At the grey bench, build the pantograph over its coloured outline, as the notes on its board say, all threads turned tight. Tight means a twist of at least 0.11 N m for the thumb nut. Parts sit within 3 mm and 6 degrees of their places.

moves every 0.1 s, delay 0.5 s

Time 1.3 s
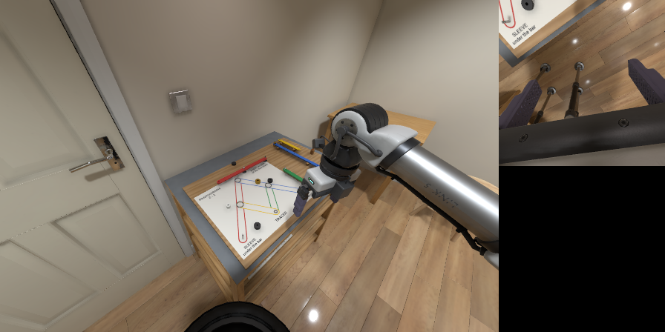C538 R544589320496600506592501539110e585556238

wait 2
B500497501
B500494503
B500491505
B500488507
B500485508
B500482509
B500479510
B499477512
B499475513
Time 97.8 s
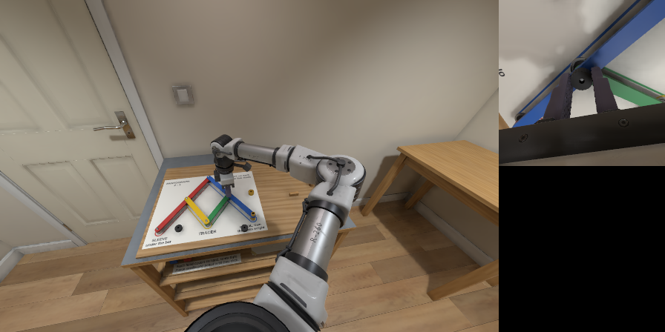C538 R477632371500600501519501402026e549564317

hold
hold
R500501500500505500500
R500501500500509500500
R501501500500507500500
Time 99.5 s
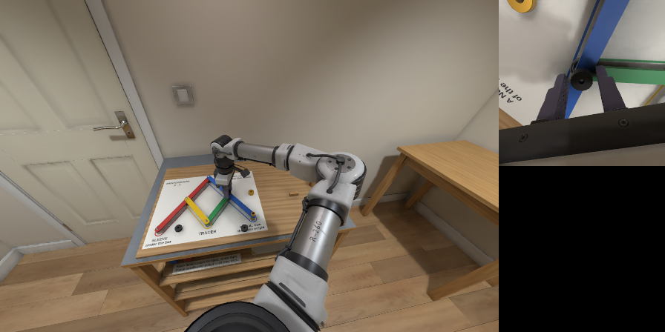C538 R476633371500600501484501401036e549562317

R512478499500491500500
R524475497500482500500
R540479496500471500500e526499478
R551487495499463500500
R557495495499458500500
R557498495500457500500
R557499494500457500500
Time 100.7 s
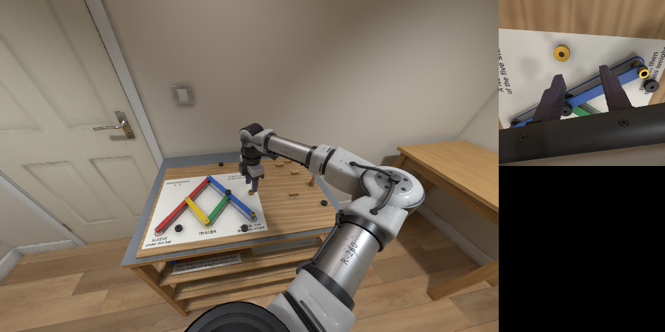C538 R504621369500600501552501415044e566561302

R557499495500457499500
R557499495500456499500
R557500495500456500500
R556502495500457500500
R550507495500461499500
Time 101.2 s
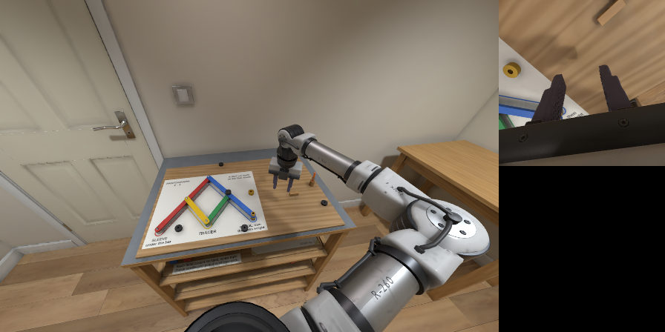C538 R535620367500600501597501477044e578566286

R542512496500468499500
R527515498500479500500
R513513499500490500500
R503508499
R500503500500499499500
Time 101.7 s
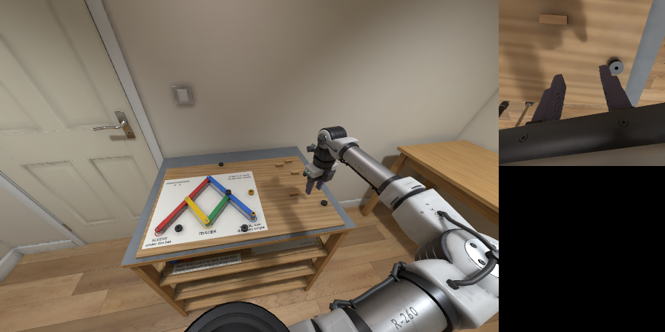C538 R565620364500600501585500552044e583570275

hold
hold
R500503501500500500490
R501508501
R501515502
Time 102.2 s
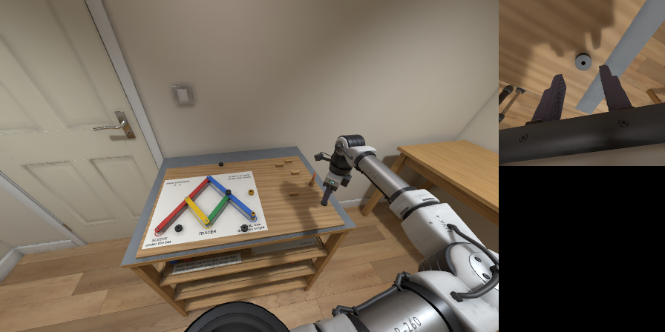C538 R578626363500600501564499577044e584574272

R500520502e500513503
R500521501e501515501
R500519500
R500513500
R500511500
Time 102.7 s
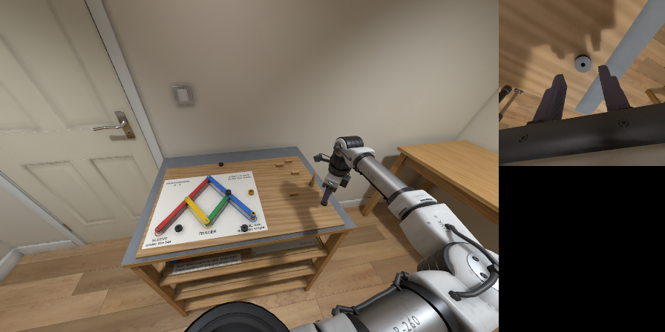C538 R578628364501600501563499578034e584575273

R500505501
hold
hold
R500499500500500500486
hold
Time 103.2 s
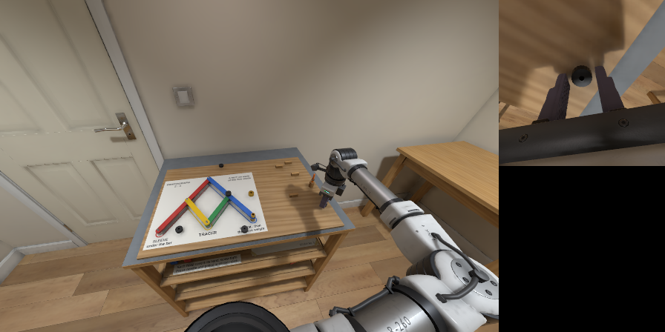C538 R578639364500600501563499578034e584582273

hold
hold
hold
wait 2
R500500500500500500493
R500500500500500500504
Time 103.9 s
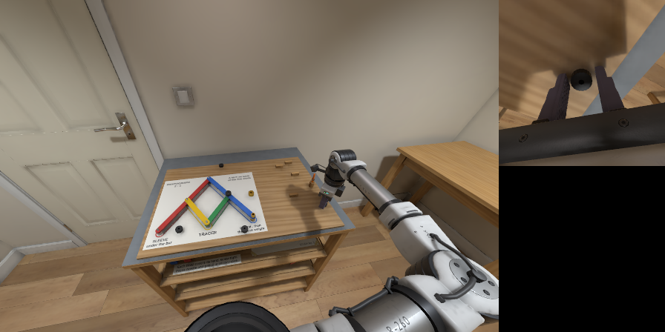C538 R578640364500600501563499577028e584583273

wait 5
R500494499
R497488499500498500500
R486481497500491500500
R472479494500482500500
R459481491500473500500
R450487489499467501500
R445492489499465501500
R443494488500464500500
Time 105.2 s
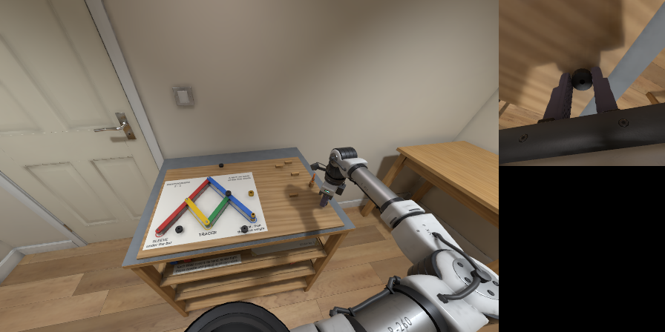C538 R577637364501600501561499579025e584581273

R444495488500463500500
R444496488500463501500
R444496488499464501500e493503519
R444495488499464500500
R444495488500464500500
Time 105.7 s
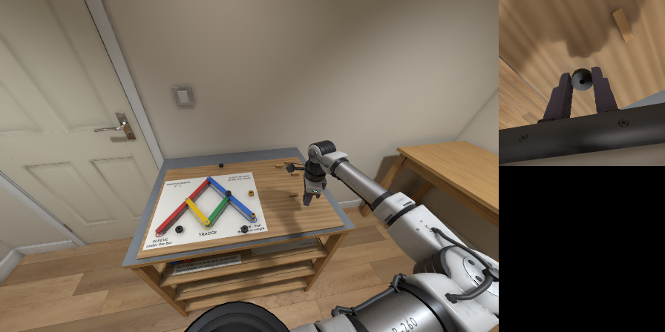C538 R553629359500600501512499599025e584577272

R444495488500464501500
R444496488500463501500
R444496488500463500500
R444496488500464500500
R445495488499464500500
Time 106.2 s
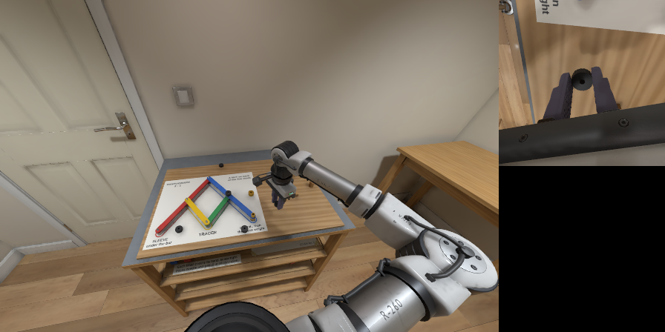C538 R523627352501600501447500585025e582577280

R445496489499464501500
R445497488500464501500
R446500488500465501500
R450503489500468500500
R462509492500475500500
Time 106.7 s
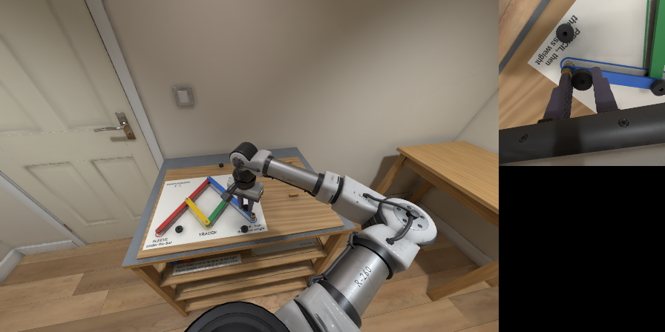C538 R494625345500600501406500533025e573575296

R475513495500483500500
R487513497500492501500
R495511499500497501500
R499506500
hold
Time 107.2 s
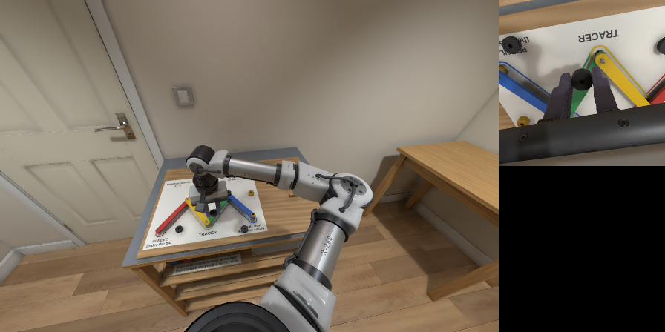C538 R466625338500600501404500471025e556575315

hold
hold
R500502500
R500504500500501499500
R499506499
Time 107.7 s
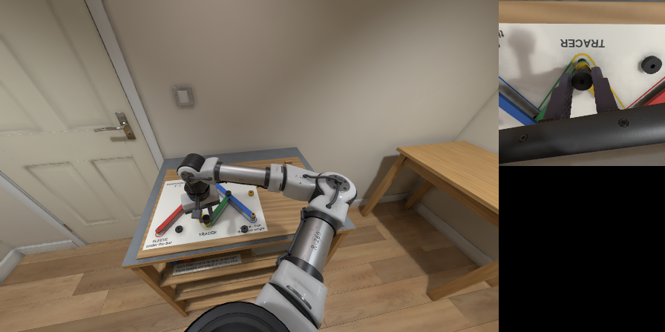C538 R461630337499600500408500460025e550578319

R499507500
R500506500
R500504500
hold
R500501500
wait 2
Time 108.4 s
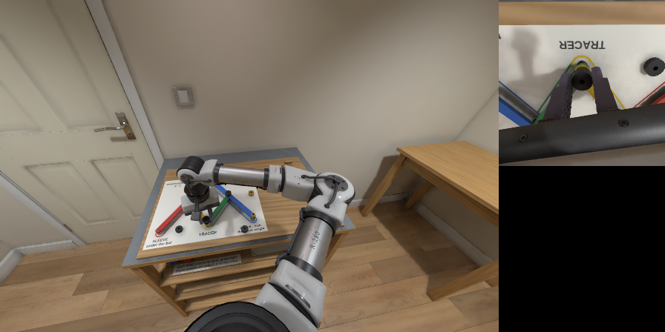C538 R461632337500600501408501461025e550578319

R500501500501524500500e500503500
R500501500501548500500
R500501500500559500500
R500501500500559500500
R500501500500559500500
R500501500500560500500
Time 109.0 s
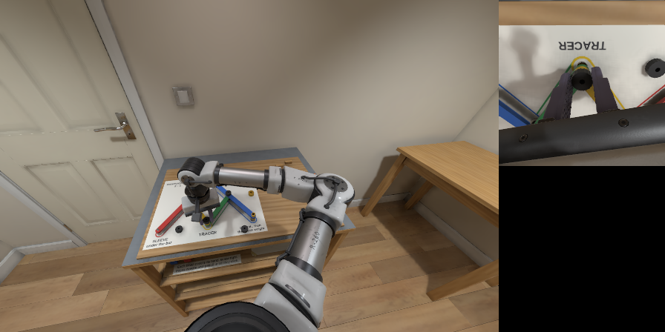C538 R461633337500600501407500464025e550579319

R500501500500560500500e500498500
R500501500500559500500
R500501500500559500500
R500501500500560500500
R500501500500560500500e500498500
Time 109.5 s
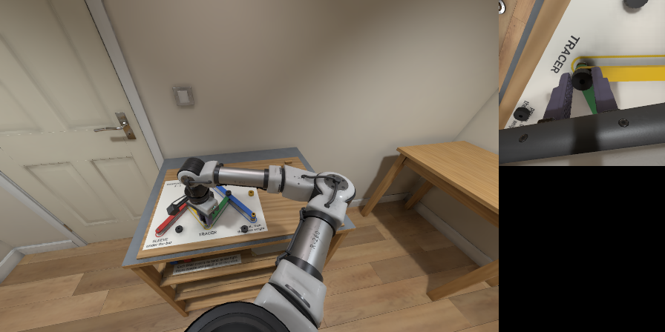C538 R460633337500600501423499563025e550578319

R500501500500559500500
R500501500500559500500
R500501500500560500500
R500501500500560500500
R501501500500559500500e499498500
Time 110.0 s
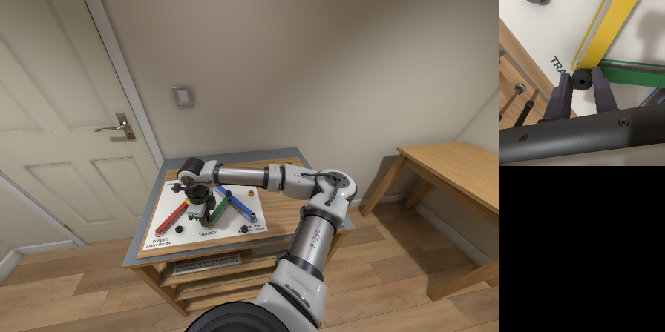C538 R460633337500600501520499598025e550576319

R501501500500559500500
R501501500500560500500
R500501500500560500500
R500501500500559500500
R500501500500559500500
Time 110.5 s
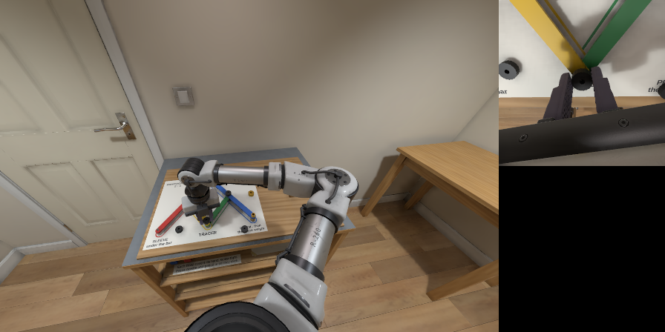C538 R461633338500600501596500528025e550573319

R500501500500556500500
R500501500501536500500
hold
R500501500500502500500
hold
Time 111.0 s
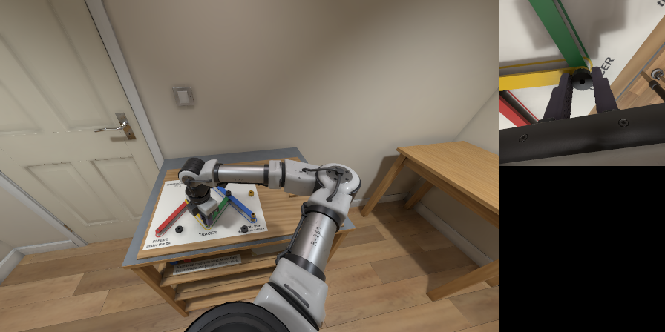C538 R461634338500600501570501429025e550571319

R500501500500500500510
R500501500500499500508
hold
hold
hold
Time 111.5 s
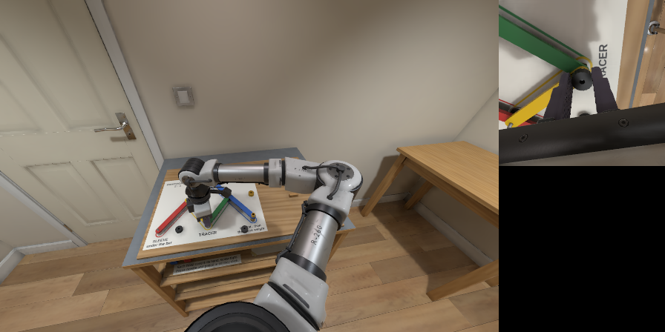C538 R461634338500600501534501406025e550568318

hold
R499500500500498500500
R499500500500480500500e500506501
R499500500500457500500
R500500500500444500500
R500500500500441500500
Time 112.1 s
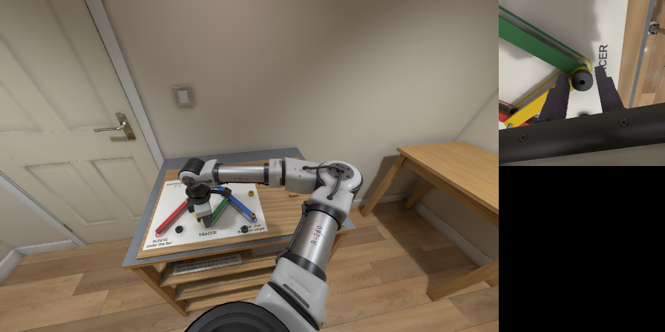C538 R461634337500600501534501406033e550568318

R500500500500440500500
R500500500500439500500e499507501
R500500500500439500500
R500500500500440500500
R500500500500440500500
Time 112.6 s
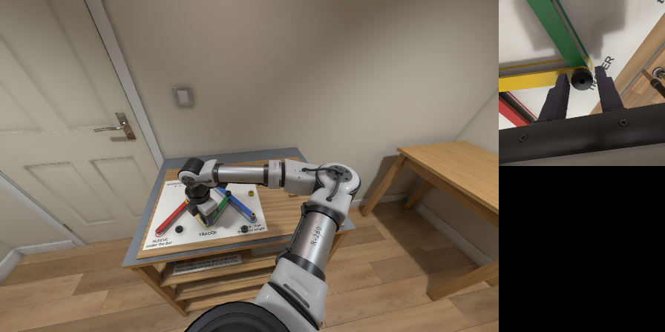C538 R461634337500600501583501444033e550570319

R500500500500440500500e499509501
R500500500500440500500
R500500500500439500500
R500500500500439500500
R500500500500440500500
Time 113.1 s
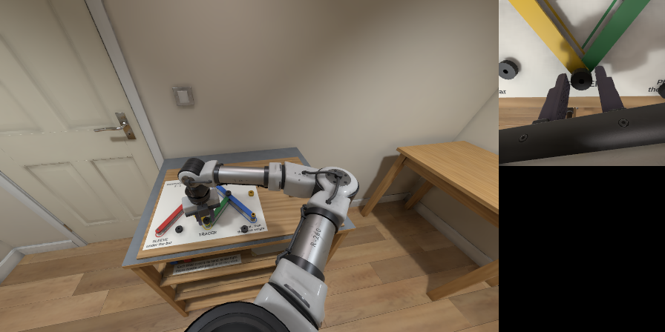C538 R461634337500600501588500548033e550573319

R500500500500440499500
R500500500500440499500e499505501
R500500500499440500500
R500500500499440500500
R500500500500439500500
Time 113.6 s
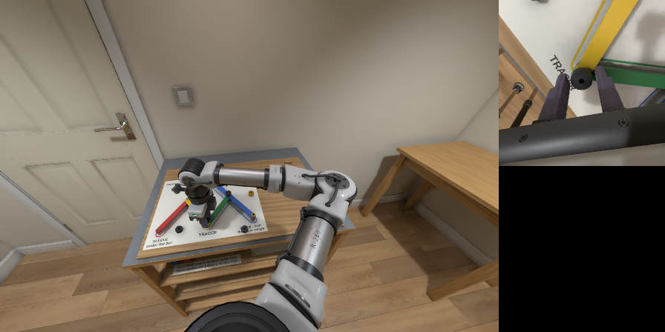C538 R461634337500600501497499600033e550576319

R499500500500439500500
R500500500500440500500
R500500500500441500486e498506501
R500501500500459499500
R500501500500483500500
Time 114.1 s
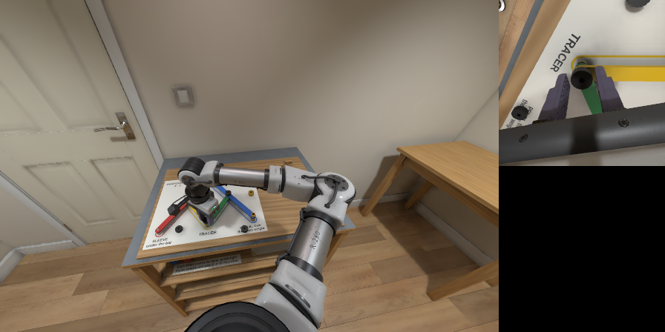C538 R461633337500600501410500543033e550578319

R500501500500497500500
hold
hold
R500499500500502500500
R500500500500520500493
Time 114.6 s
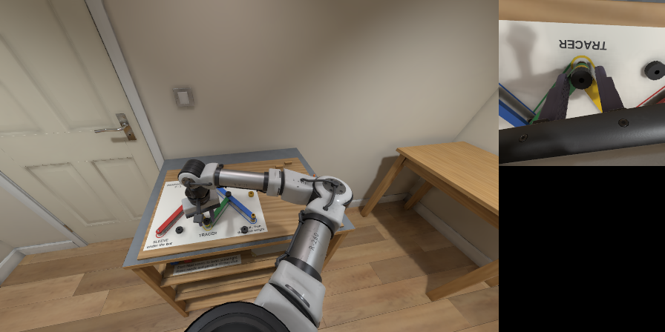C538 R461635337500600501411501455033e550581319

R500500500500543500504
R500500500500556500500
R500500500500560500500
R501500500500560500500
R501500500501560500500
